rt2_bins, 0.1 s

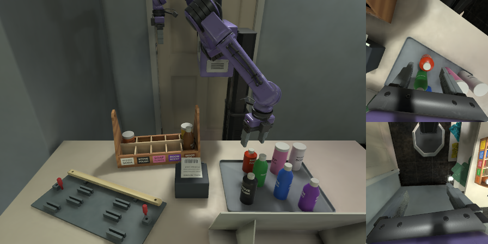R 345 -47 421, 0 0 -100, -13 99 0, 94. L -53 564 149, 5 -15 -99, -95 -33 0, 67. Base. Camera 206 1292 640, 1 -87 -49, -100 -1 -1

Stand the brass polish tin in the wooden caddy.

0 128 128 128 128 128 128 0 128 128 128 128 128 128 74 128 128 128
